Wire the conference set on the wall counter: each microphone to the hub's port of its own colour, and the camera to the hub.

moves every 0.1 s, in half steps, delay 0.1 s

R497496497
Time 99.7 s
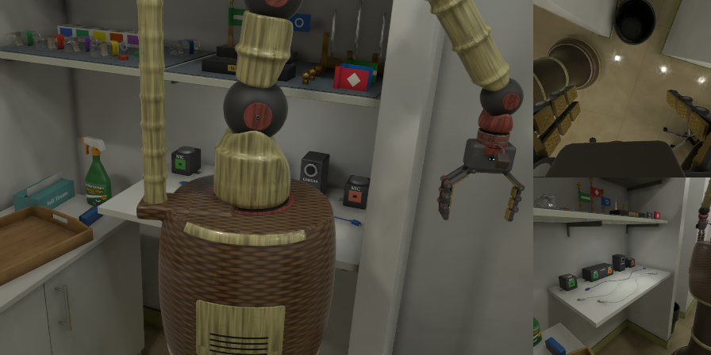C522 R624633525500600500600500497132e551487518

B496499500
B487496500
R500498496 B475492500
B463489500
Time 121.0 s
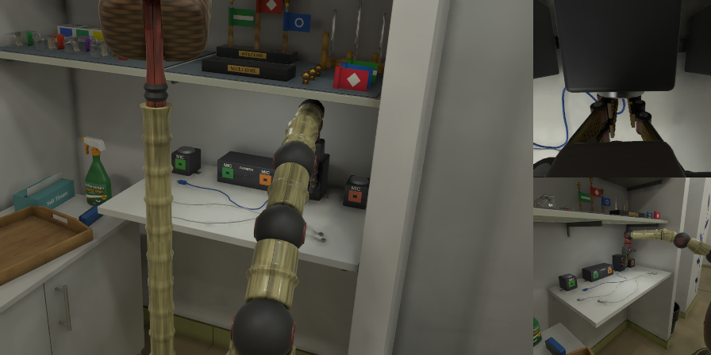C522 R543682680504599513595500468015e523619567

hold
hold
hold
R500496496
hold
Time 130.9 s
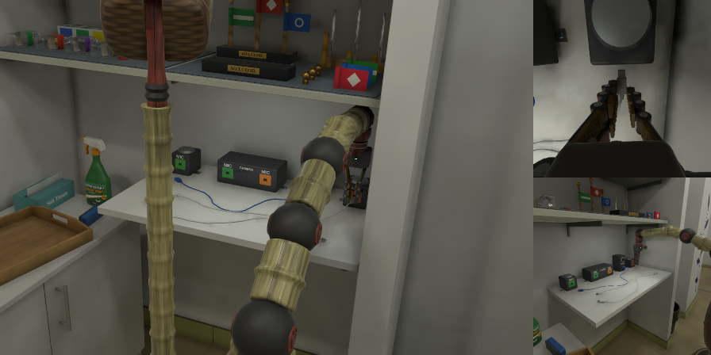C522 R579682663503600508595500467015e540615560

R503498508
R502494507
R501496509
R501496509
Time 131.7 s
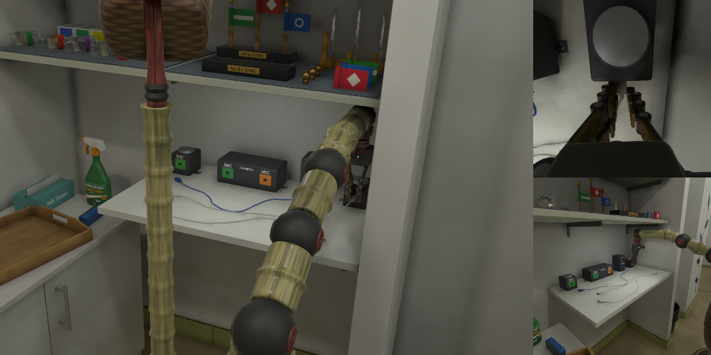C522 R581682667502600507595500468015e542624565

hold
R500498504
hold
hold
R498498499
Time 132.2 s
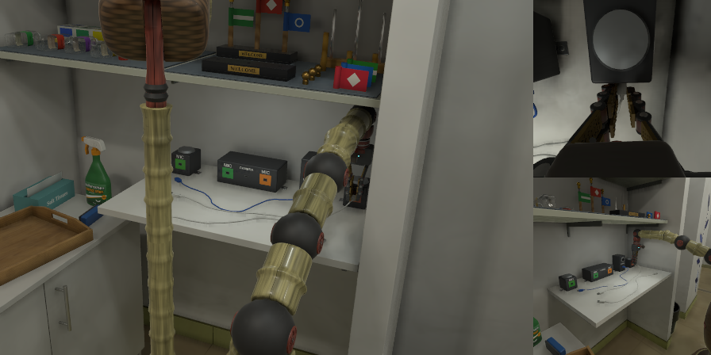C522 R581682668502600506595500468015e543625566

R496498494
R497498492
hold
hold
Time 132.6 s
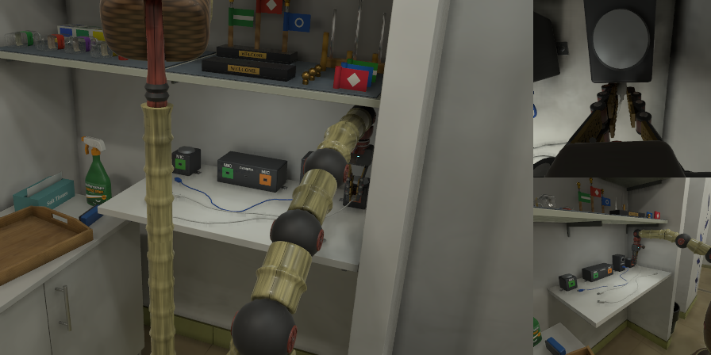C522 R581682668503600508595500468015e542621564

R496498494500500500510
hold
hold
hold
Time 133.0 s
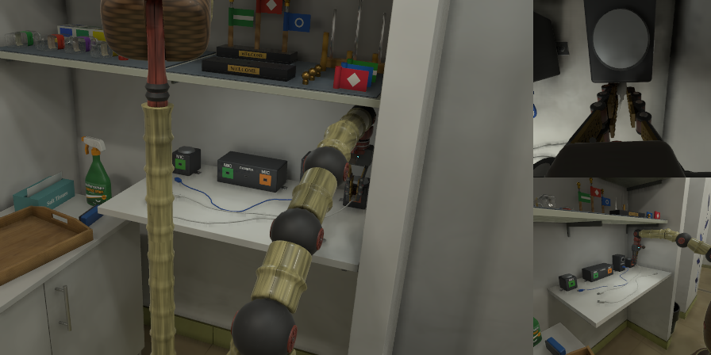C522 R581682668503600508595500468015e542620563

hold
hold
R498492495500500500510
R495482485
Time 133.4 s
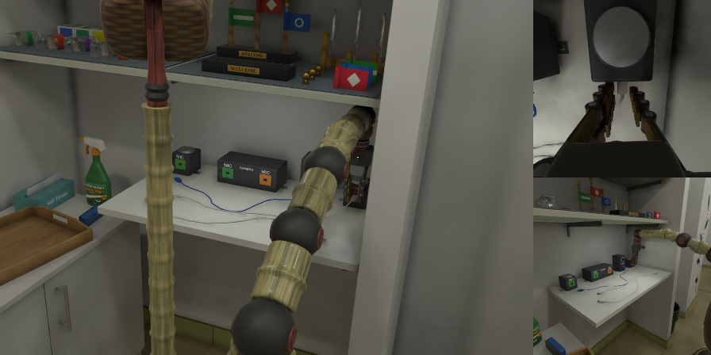C522 R581682667502600508595500468026e542620563

R491472478
R488472470
R488486470
R491494479
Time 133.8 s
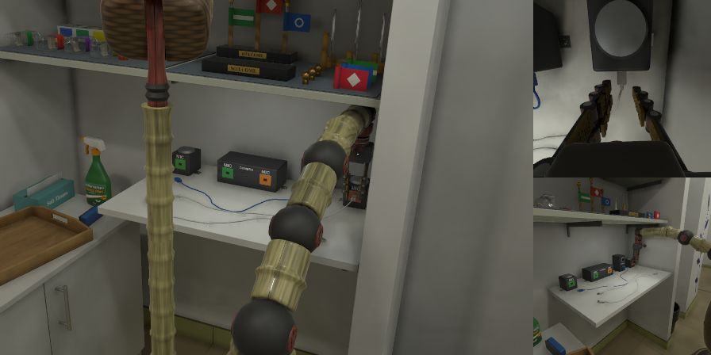C522 R579678663502600508595500468034e540612558

hold
hold
hold
hold
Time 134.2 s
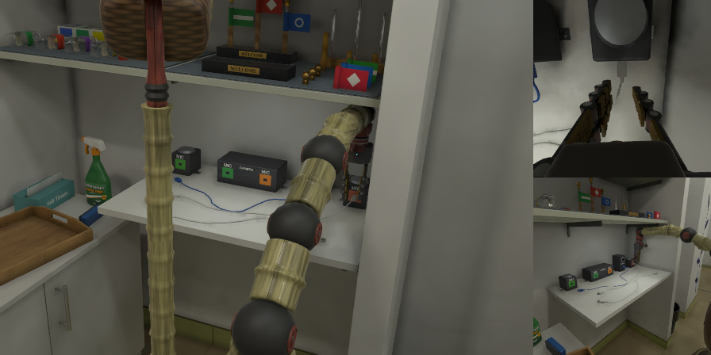C522 R579678662502600508595500468034e539611557

B501504499
B503512498
B506521496
B508529494
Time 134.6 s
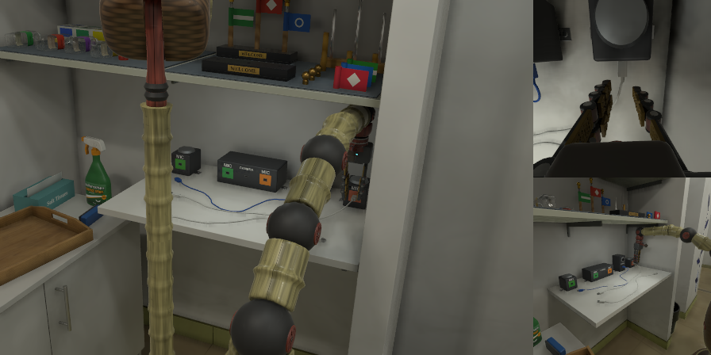C522 R578678662502600508595501468034e537611558

B510537493
B512544492
B514550491
B516556490
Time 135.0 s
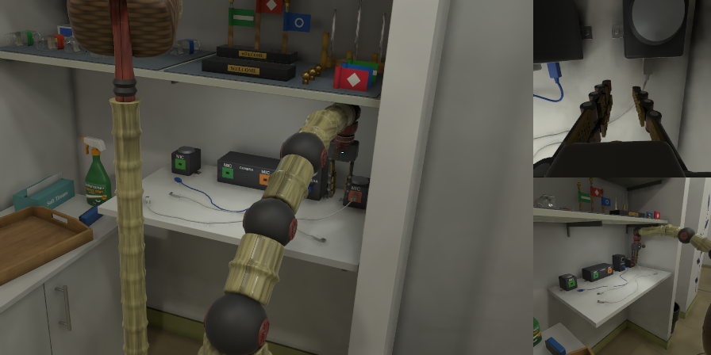C522 R566678665502600508594500466034e524611562

R499498497 B517561489
B518564488
B518567487
B519568487
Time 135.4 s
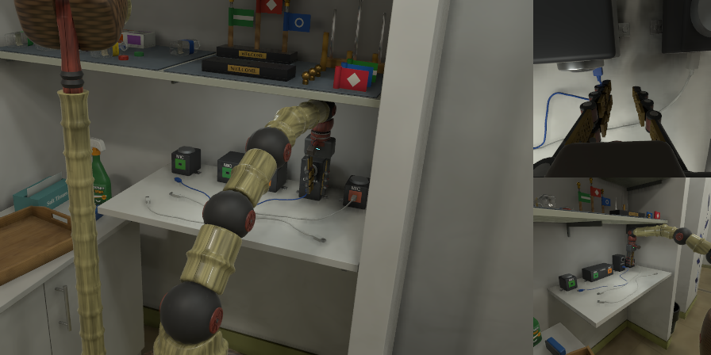C522 R545678672503600508593500462034e496611571

B519568487
B519567488
B518566488
B517563489
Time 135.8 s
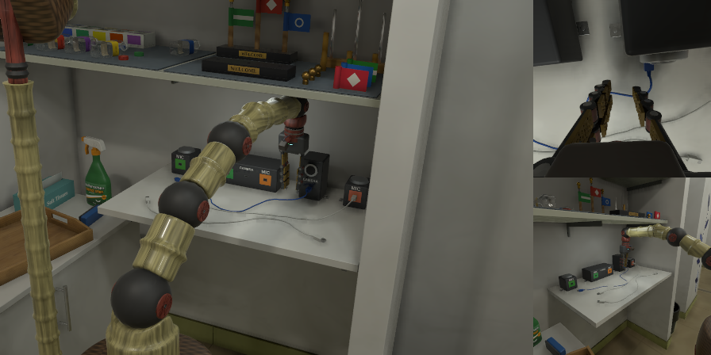C522 R524678680503600508591500459034e472611581

B516558489
B515553490
B513547491
B511540493
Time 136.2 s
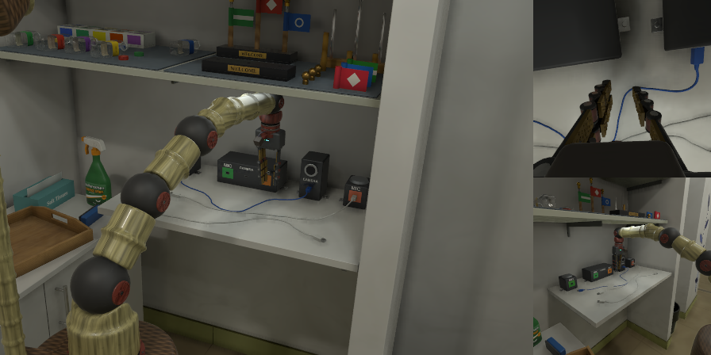C522 R506678687503600507590500456034e452611589

B509532494
B507524495
B504516497
B502508499
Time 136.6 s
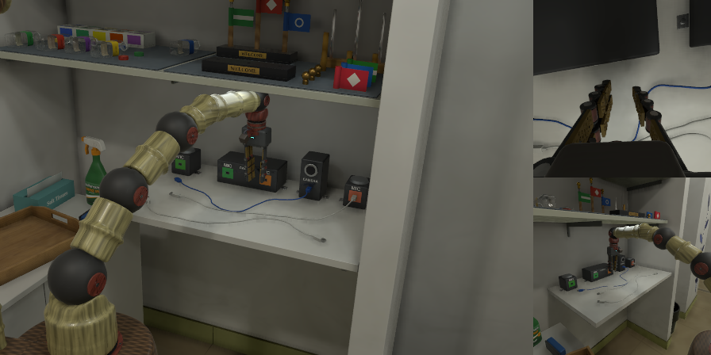C522 R497678691504600507589500454034e443611593

hold
hold
hold
hold
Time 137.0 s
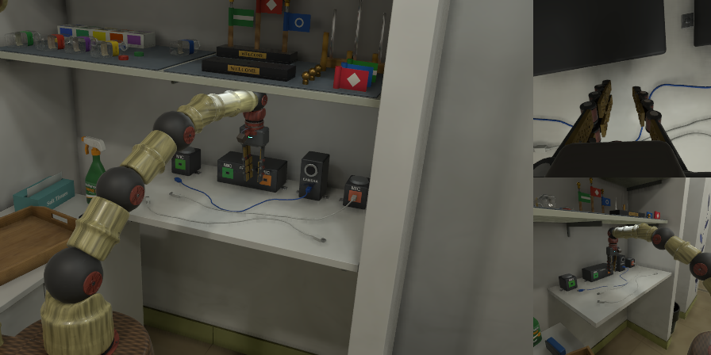C522 R497678691504600507589500454034e442611594

hold
R478506502501490498500
R458516510501478498500
R431516519501466498500
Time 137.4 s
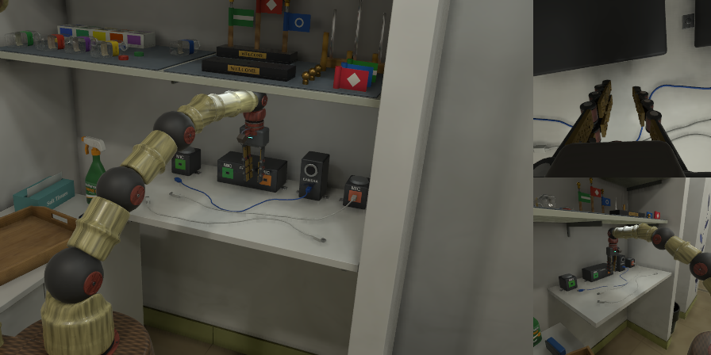C522 R494680692503600508591500459034e440610594

R413512527500456500500
R404506528500450500500
R402504527500448500500
R402502527498448499500
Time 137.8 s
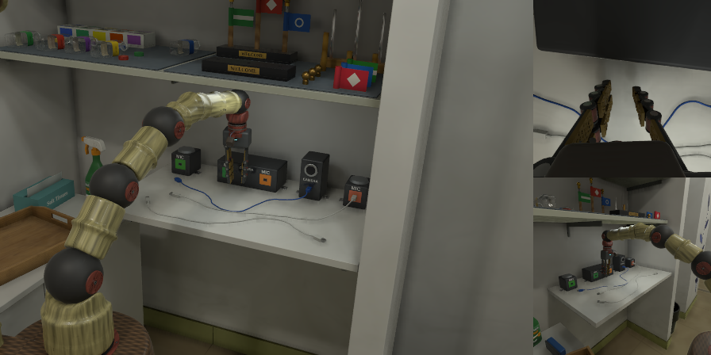C522 R476683698501600509600499491034e432608595

R400504526497448501500
R402506527499448502500
R404508528500450500500
R405510526500450500500
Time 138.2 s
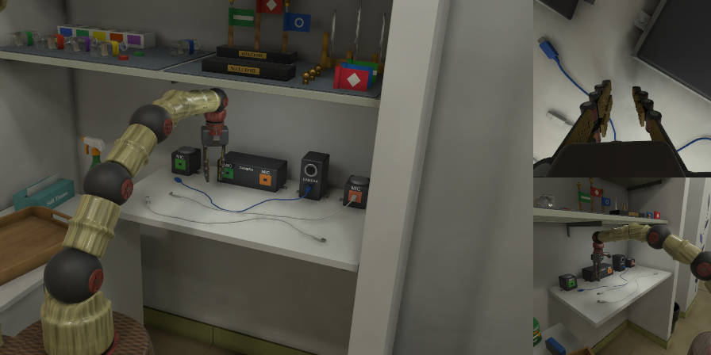C522 R455685704498600507596499530034e423609599

R407514525499452502500
R412512523499456502500
R420506519500462500500
R438494511500476500500
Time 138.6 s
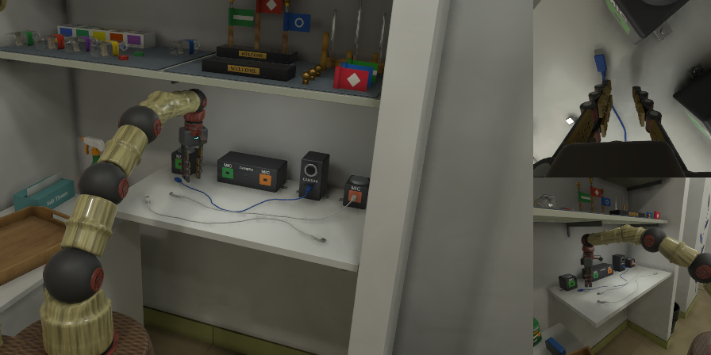C522 R435688710496600505580500560034e415612603

R458490503
R479492499
hold
hold
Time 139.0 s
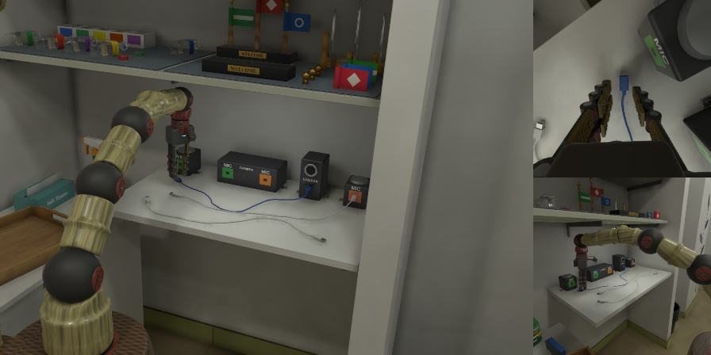C522 R427687712496600505575500566034e413612604

hold
hold
hold
R503496497
R506496496
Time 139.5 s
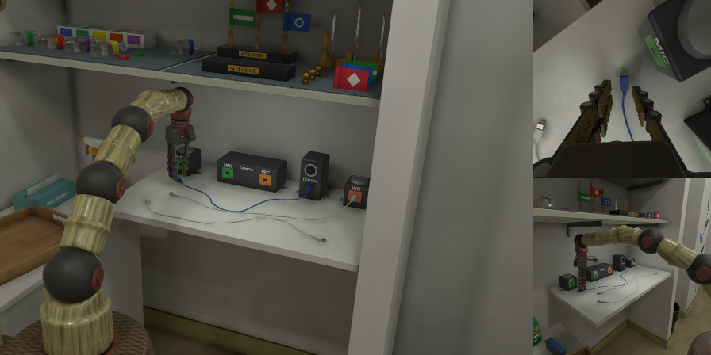C522 R427687712496600505575500566034e413612604

hold
hold
hold
R502502501500502500491
R503510503
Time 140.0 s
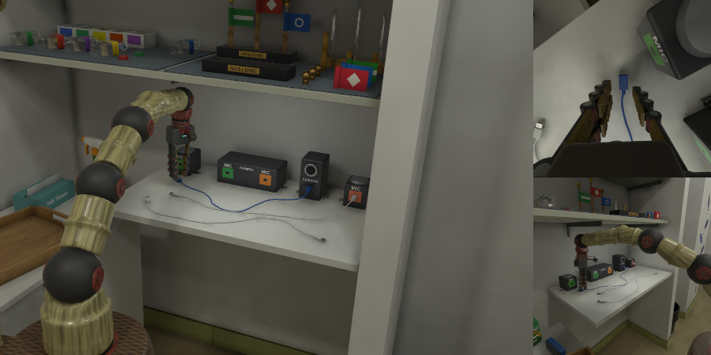C522 R428687711496600505575500566034e413611604

R504516501
R503516499
R501512496
R501508496
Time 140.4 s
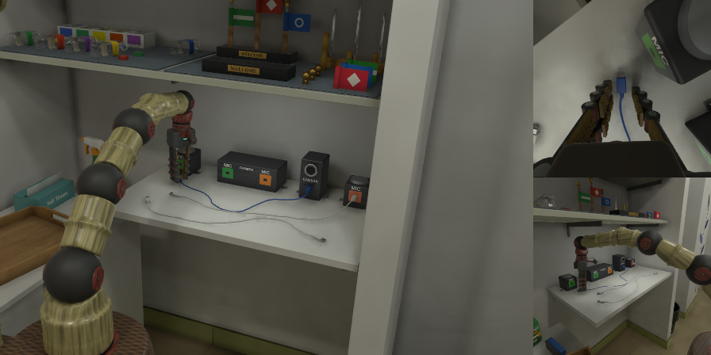C522 R428691712496600504576500565026e413613605

hold
R501500496
R501498496500500500475
hold
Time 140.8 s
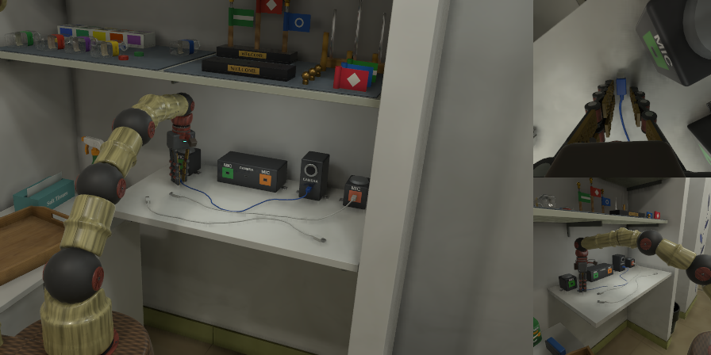C522 R428692712496600505576500565025e413613605

hold
hold
hold
hold
hold
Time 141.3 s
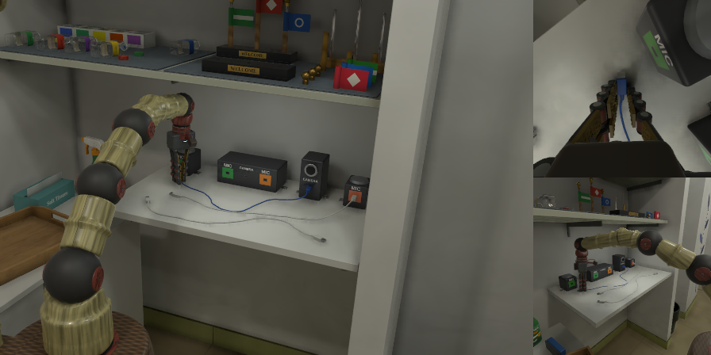C522 R428692712496600504576500565015e413614605

hold
hold
hold
R503482497
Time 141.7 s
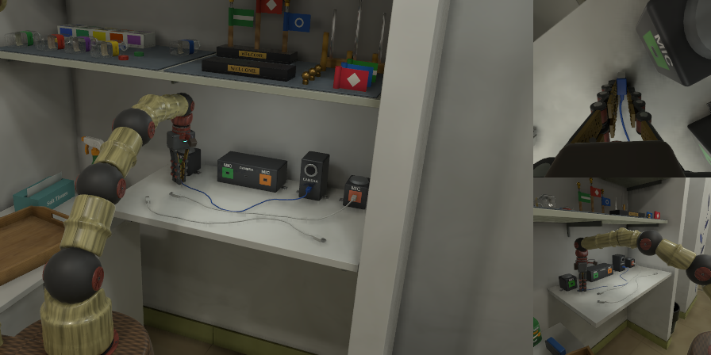C522 R428692712496600504576500565015e413613605

R510470497500506500500
R537470497502522501500
R566480495500538500500
R580484485500546500500
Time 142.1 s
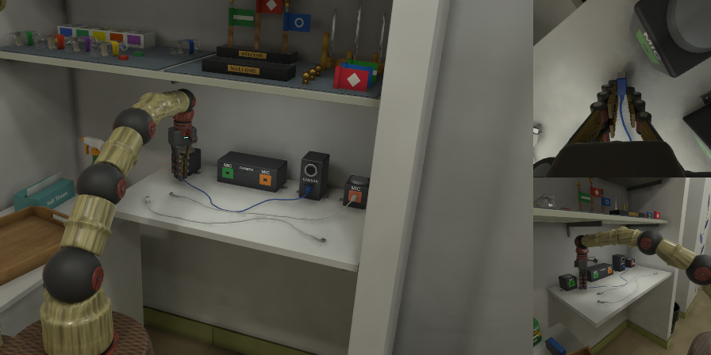C522 R433688712497600505583500556015e417614605

R580488475500548500500
R577486465500548500500
R578486463501548498500
R579486466501548498500
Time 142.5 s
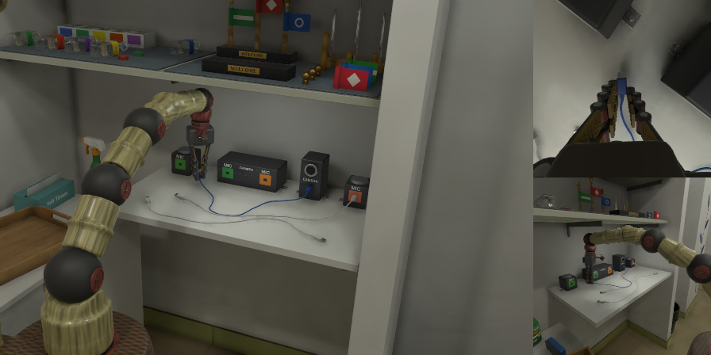C522 R451685707498600506597500524015e423610600

R578488468500548500500
R582488471500548500500
R582490471500548500500
R578492474500542500500
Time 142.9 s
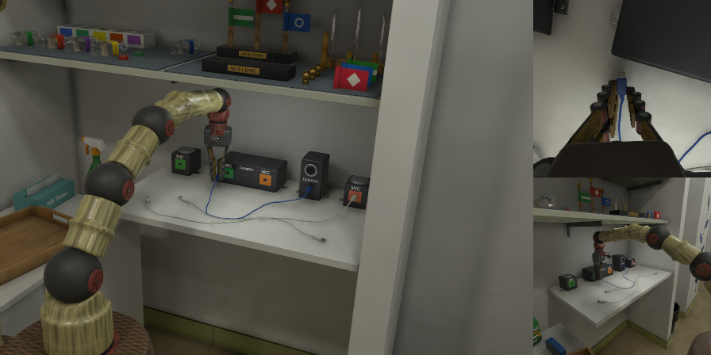C522 R466684702500600506600500492015e429609598

R574492479501534498500
R561492485499520497500
R545494489
R524496494
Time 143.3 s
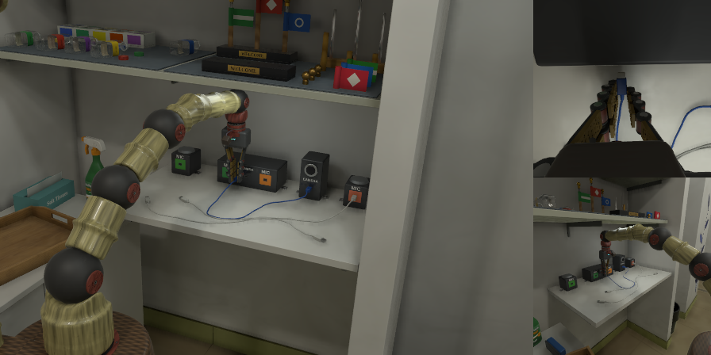C522 R483683697502600506594500467015e437613598

R506496496
hold
hold
hold
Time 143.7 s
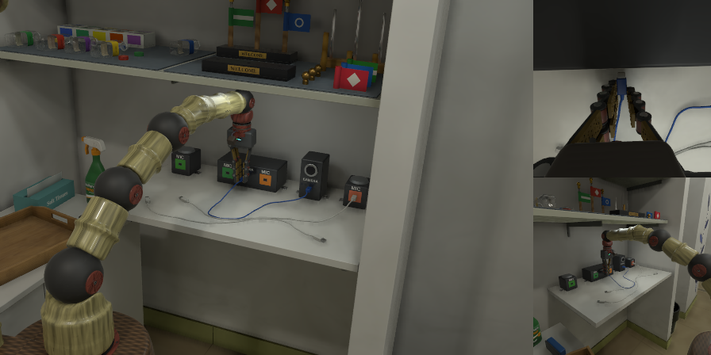C522 R485683697503600506595499467015e438613597

hold
R496498499
hold
R494496498
hold
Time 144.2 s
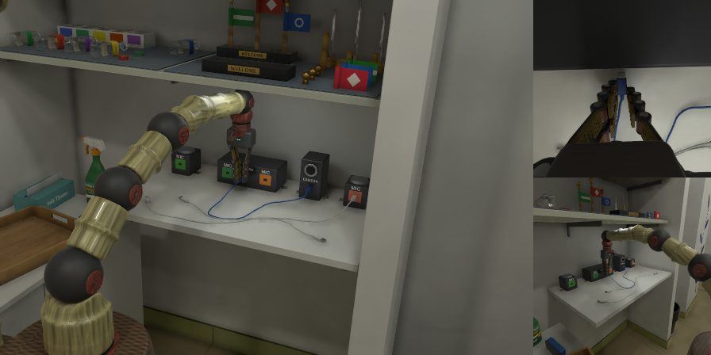C522 R485683697503600506595499467015e437613598

hold
R499498497
R500498500
R504496501
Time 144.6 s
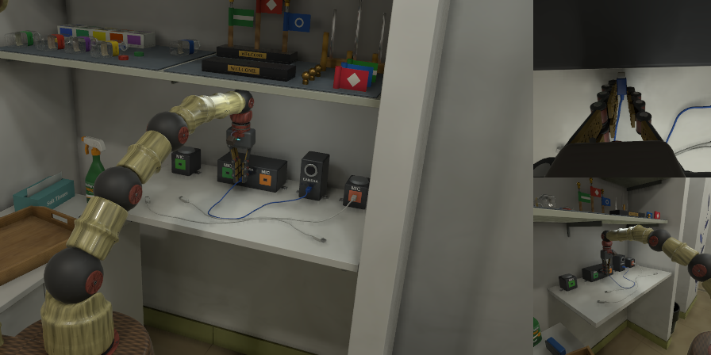C522 R485683697503600506595499467015e437613598

R503494503
R503494503
R502496505
R502496507
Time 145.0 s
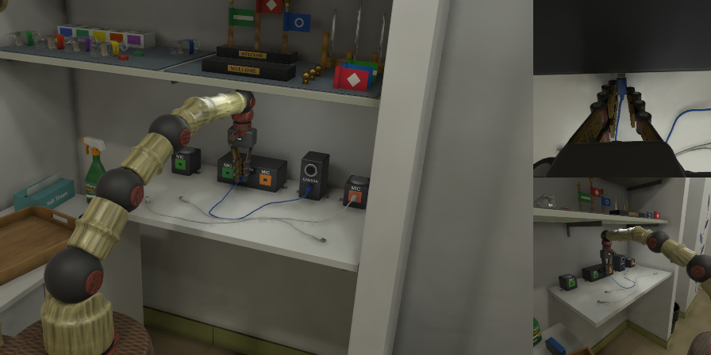C522 R486682699503600506595499467015e438616599

R501496509
R501496509
R503496510
R504498512
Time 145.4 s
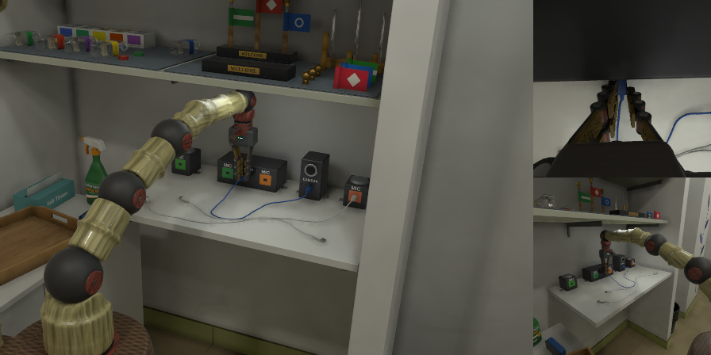C522 R486682700502600505595499467015e439619601

R503498510
hold
R500496504
hold
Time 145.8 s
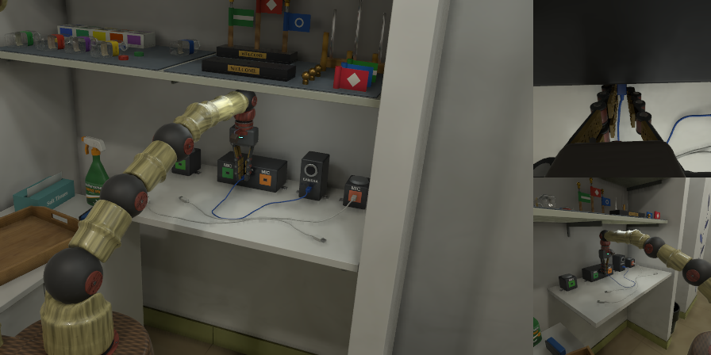C522 R487682701502600505595499468015e440622604

hold
R498498499504500500500
R498498495
R498496495
